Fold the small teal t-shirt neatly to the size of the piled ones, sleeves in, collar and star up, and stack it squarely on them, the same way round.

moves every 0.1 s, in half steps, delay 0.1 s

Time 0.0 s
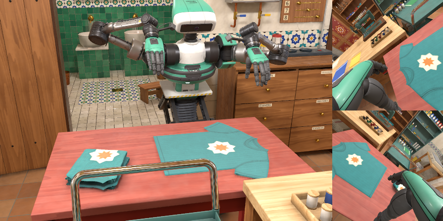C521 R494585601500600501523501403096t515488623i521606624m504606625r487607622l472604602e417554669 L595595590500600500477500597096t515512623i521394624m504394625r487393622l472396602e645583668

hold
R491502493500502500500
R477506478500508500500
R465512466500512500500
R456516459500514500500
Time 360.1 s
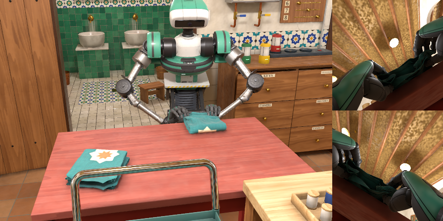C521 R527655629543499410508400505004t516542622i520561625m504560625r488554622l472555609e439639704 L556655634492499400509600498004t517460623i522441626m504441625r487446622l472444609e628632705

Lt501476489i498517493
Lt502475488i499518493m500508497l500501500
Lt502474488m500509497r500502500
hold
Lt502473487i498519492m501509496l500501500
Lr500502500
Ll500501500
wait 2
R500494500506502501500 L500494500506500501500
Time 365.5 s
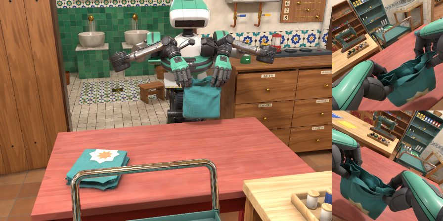C521 R527605611526596495518490402004t515540623i520559625m503558625r488552622l472554609e440593677 L557605613475596491499510600004t517462624i525444626m503444625r487449622l473448609e636588691

R492470501510504500500 L490472496512506502500t502469485
R492468501510504500500 L492468497510506502500
R492470501510504502500 L492470497508504499500
R496480501 L496480497
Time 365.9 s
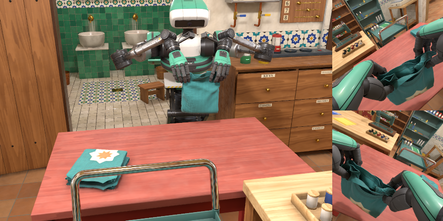C521 R525598611526597503514499401004t515540623i520559625m503558625r488552622l472554609e443588675 L555598613474597500503501600004t517462624i525444626m503444625r487449622l473448609e632583687

L498490500502500500500
hold
hold
hold
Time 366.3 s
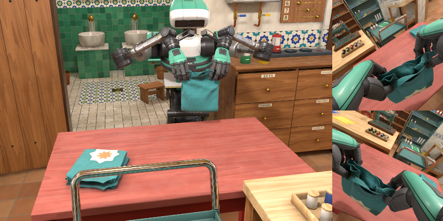C521 R525597611525597503514500401004t515540623i520559625m503558625r488552622l472554609e443588674 L555597613474597501503500600004t517462624i525444626m503444625r487449622l473448609e631583686

hold
hold
hold
hold
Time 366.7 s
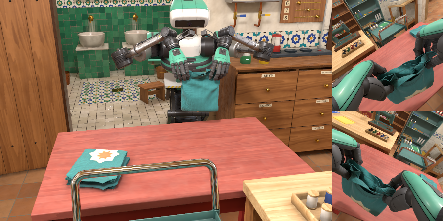C521 R525597611525597503514500401004t515540623i520559625m503558625r488552622l472554609e443588674 L555597613474597501503500600004t517462624i525444626m503444625r487449622l473448609e631583686

hold
hold
hold
hold
hold
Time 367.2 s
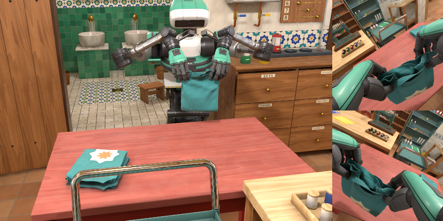C521 R525597611525597503514500401004t515540623i520559625m503558625r488552622l472554609e443588674 L555597613474597501503500600004t517462624i525444626m503444625r487449622l473448609e631583686

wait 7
B501499500
B503497499
B507494499
B511492498
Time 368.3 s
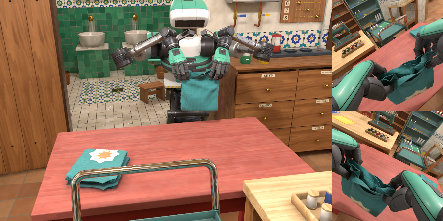C521 R524597611525597503514500401004t515540623i520559625m503558625r488552622l472554609e443588674 L554597612474597500503500600004t517462624i525444626m503444625r487449622l473448609e630583686

B515489497
B518486496
B521483496
B523480496
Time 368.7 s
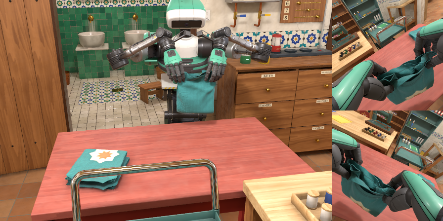C521 R518597604525597503513500401004t515540623i520559625m503558625r488552622l472554609e438588669 L548597605474597501504500600004t517462624i525444626m503444625r487449622l473448609e626583679

B526478495
L498500500 B529476494
B532474494
B534472494
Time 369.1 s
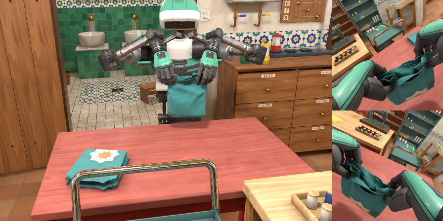C521 R506597591525597502511500401004t515540623i520559625m503558625r488552622l472554609e425588656 L535597591474597501506500600004t517462624i525444626m503444625r487449622l473448609e613583663

B536471493
B537470493
B538469493
B539468493
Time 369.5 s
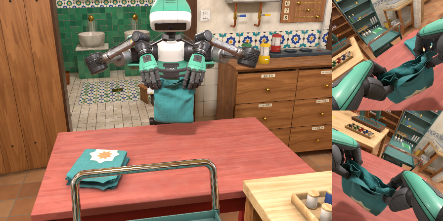C521 R491597575525597502510500400004t515540623i520559625m503558625r488552622l472554609e411588642 L520597575474597502508500600004t517462624i525444626m503444625r487449622l473448609e600583645

B540467492
B540467492
B540467492
B540468492
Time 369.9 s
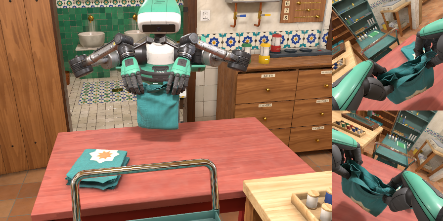C521 R473598559526597502507500400004t515540623i520559625m503558625r488552622l472554609e396588628 L503597558474597502510500599004t517462624i525444626m503444625r487449622l473448609e584583627

R500498502 B539468492
B538469493
B536470493
B534472493
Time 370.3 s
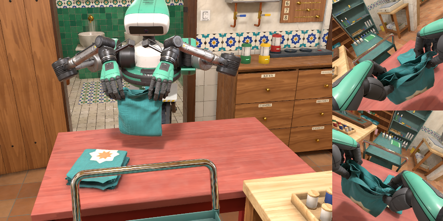C521 R459598546526597501505500400004t514540623i520559625m503558625r488552622l472554609e384588617 L489597544474597503512500599004t517462624i525444626m503444625r487449622l473448609e573583613

B532474494
B531476495
B528477495
B525479495
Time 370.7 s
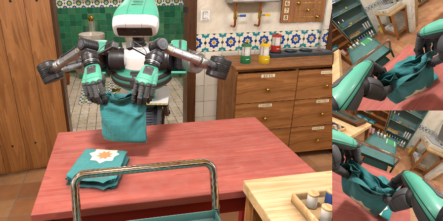C521 R444598532526597501503500400004t514540623i520559625m503558625r488552622l472554609e369588603 L473597530474597503514500599004t517462624i525444626m503444625r487449622l473448609e557583595

B522482495
B519485496
B516487497
B512490498
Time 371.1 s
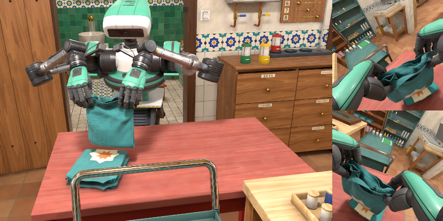C521 R435598525526597500502500400004t514540623i520559625m503558625r488552622l472554609e362588598 L465597523474597504515500599004t517462624i525444626m503444625r487449622l473448609e550583588

B509493498
B505496499
hold
hold
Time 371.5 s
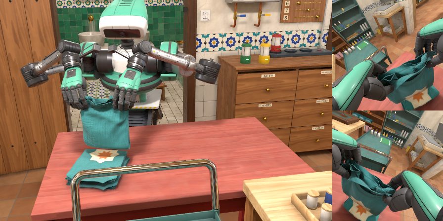C521 R432598522526597500502500400004t514540623i520559625m503558625r488552622l472554609e358588595 L462598519474597504515500599004t517462624i525444626m503444625r487449621l473448609e546583584

hold
hold
hold
hold
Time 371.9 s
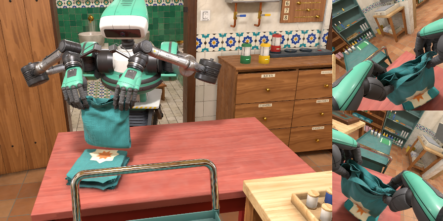C521 R432598522526597500502500400004t514540623i520559625m503558625r488552622l472554609e358588595 L462597520474597504515500599004t517462624i525444626m503444625r487449621l473448609e546583584

hold
hold
hold
hold
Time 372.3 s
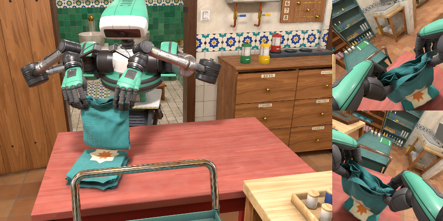C521 R432597522526597500502500400004t514540623i520559625m503558625r488552622l472554609e358588595 L462597520474597504515500599004t517462624i525444626m503444625r487449621l473448609e546583584

hold
hold
R499498508 L499498508
R498500516 L498500516
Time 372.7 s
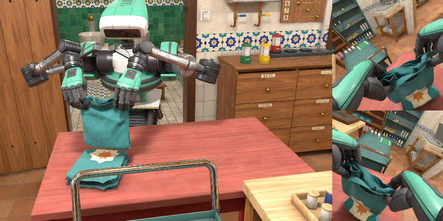C521 R432597522526597500502500400004t514540623i520559625m503558625r488552622l472554609e358588595 L462597520474597504515500599004t517462624i525444626m503444625r487449621l473448609e546583584

R497500522 L497500520
R497502522500502500500 L497502522500502500500
R497502522 L496502524
R496504524 L496504524
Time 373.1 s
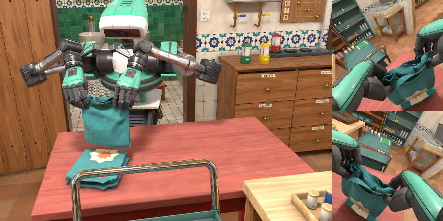C521 R431598526526597500501499400004t514540623i520559625m503558625r488552622l472554609e356588596 L461598524474597504516501599004t517462624i525444626m503444625r487449621l473448609e548583584

R496504526 L496504524
R496506526502502500500 L496506526502502498500
R498506526 L498506526
R496508526 L496508526
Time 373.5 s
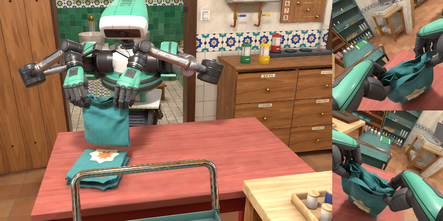C521 R431599532526597500500500400004t514540623i520559625m503558625r488552622l472554609e353589599 L460599530475597505517500599004t517462624i525444626m503444625r487449621l473448609e550584585

R496510526 L496510526
R498510526 L496512526
R496512526 L498514526
R496516526 L498516524
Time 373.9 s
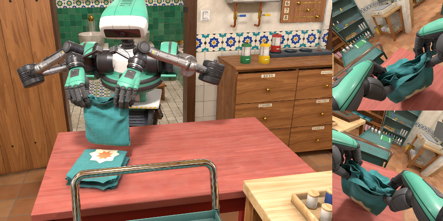C521 R430602537525597500500500400004t514540623i520559625m503558625r488552622l472554609e350591601 L460602535475597505517500599004t517462624i525444626m503444625r487449621l473448609e551585587

R498518524 L498518524
R499520520 L497518520
R500520516 L498520516
R498520512502500498500 L500520512
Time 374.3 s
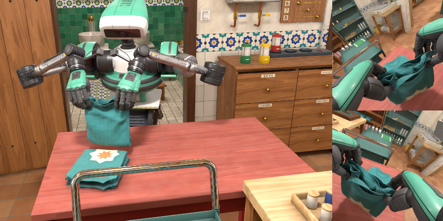C521 R430605541526597500500500400004t514540623i520559625m503558625r488552622l472554609e348592603 L459605539475597505517500599004t517462624i525444626m503444625r487449621l473448609e553587587

R499518508504500499500 L501518508502502500500
R501518506 L499518506504502501500e507500505
R501518504504500501500 L499518504506500501500e504500503
R500516502504500501500 L500516502
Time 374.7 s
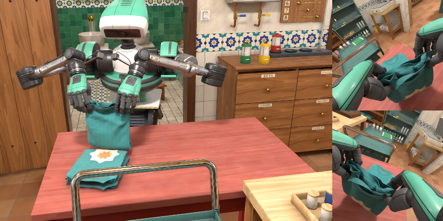C521 R430610543526597502500502400004t514540623i520559625m503558625r488552622l472554609e347594605 L459610540474596507517498598004t517462624i525444626m503444625r487449621l473448609e554588588

R499510494506500499500 L501510494504500499500
R500504486 L500502486504500499500
R499500480504500499500 L499498482506500499500
R499498480506500501500e510492489 L497500479506500499500
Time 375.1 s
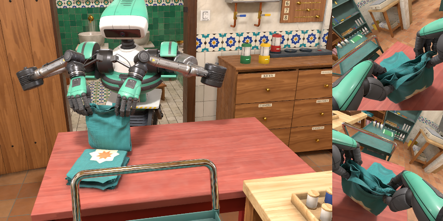C521 R430611541527596505500505400004t514540623i520559625m503558625r488552622l472554609e348595605 L459611539475596510517495598004t517462624i525444626m503444625r487449621l473448609e553588588

R497498477506500501500e510490489 L497500477506500501500
R497500477506500499500 L499500478506500501500
R500502476506500499500 L500502476506500499500
R498500475506500499500 L498502473506500499500
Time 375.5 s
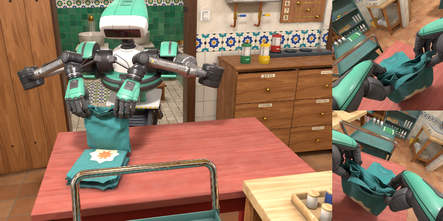C521 R429611537527596510501510400004t514540623i520559625m503558625r488552622l472554609e350594602 L459611534475596514517490598004t517462624i525444626m503444625r487450621l473448609e550588586

R496502473506502499500 L496502473506500499500
R498502471508500499500 L498502473506500499500
R498504471508500499500 L498502471508500499500
R498504471508500499500 L499504469508500501500
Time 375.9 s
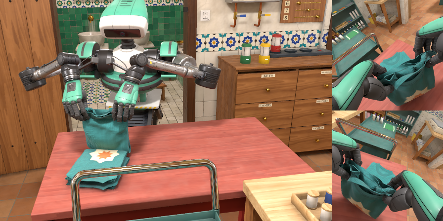C521 R429612531527595515501515401004t514540623i520559625m503558625r488552622l472554609e353594599 L458612529476595519517485597004t517462624i525444626m503444625r487450621l473448609e547588584

R497508469506500499500 L497506469508500501500
R498508471506500501500 L498508471506500499500
R499506482504500501500 L499506482504500499500
hold
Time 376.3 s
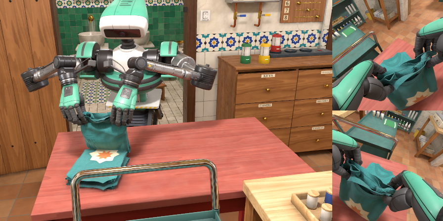C521 R428614525527594520501520402004t514540623i520559625m503558625r488552622l472554609e357594596 L458614523476594524517480596004t517462624i525444626m503444625r487450621l473448609e542588581

hold
hold
hold
hold
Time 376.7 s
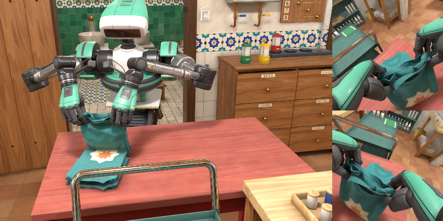C521 R428614525528594520501520402004t514540623i520559625m503558625r488552622l472554609e358593596 L458614522476594524517479596004t517462624i525444626m503444625r487450621l473448609e541588581

R500504488504500501500 L498504488504500501500
R498510475508500499500 L498510475508500499500
R499514469510500500500 L497514469508500499500
R497514467508500499500 L499514469508500499500
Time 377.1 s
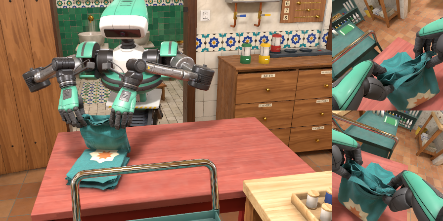C521 R428615522528593523501524403004t514540623i520559625m503558625r488552622l472554609e360593594 L458615519477593528517476596004t517462624i525444626m503444625r487450621l473448609e539588580

R499512469506500499500 L498514471506500499500
R498512471506502499500 L498514471506500499500
R498514473506502499500 L498514473506500501500
R498516473506500499500 L498516473506500501500
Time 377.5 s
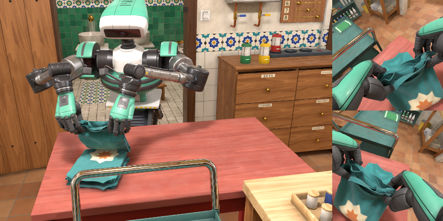C521 R428619515529591529500530405004t514540623i520559625m503558625r488552622l472554609e366593591 L457619513477592533517470594004t517462624i525444626m503444625r487450621l473448609e532589577

R498518473506500501500 L498518473506500499500
R498518475504500501500 L498518475506500499500
R497518477504500501500 L497518477
R497518479504500499500 L497518479504500501500
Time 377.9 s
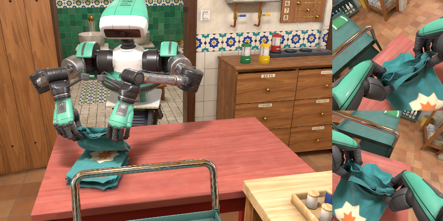C521 R427622510529590532501533406004t514540623i520559625m503558625r488552622l472554609e370593589 L457622508477590537517467593004t517462624i525444626m503444625r487450621l473448609e527589576

R501518482 L499518482
R499518482502500500500 L501518482502500498500
R499518484502500500500 L499518484
R498516486 L498516486502500500500
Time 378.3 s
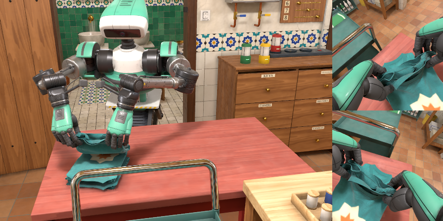C521 R427626506529589534501535406004t514540623i520559625m503558625r488552622l472554609e375593587 L456626503478590539517465592004t517462624i525444626m503444625r487450621l473448609e521590575

R500518488502500500500 L498516488
R500516488 L500516488502500500500
R500514488502500500500 L500514490
R500514490 L500512490
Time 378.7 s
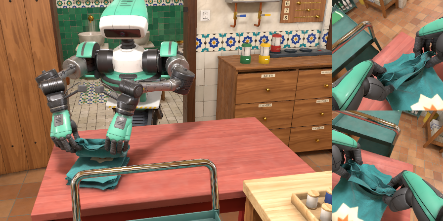C521 R427630503529589535501537407004t514540623i520559625m503558625r488552622l472554609e378594586 L456630501477589540517463591004t517462624i525444626m503444625r487450621l473448609e517590575

L499508494
hold
hold
hold
hold
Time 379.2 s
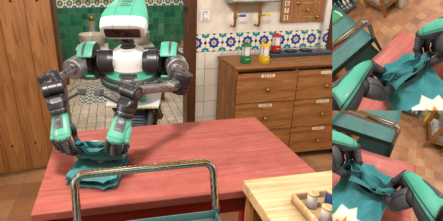C521 R426631503529589535501537407004t514540623i520559625m503558625r488552622l472554609e379594585 L456631500477589540517463591004t517462624i525444626m503444625r487450621l473448609e516591575

hold
L500498500502500500500
hold
L500498502
hold
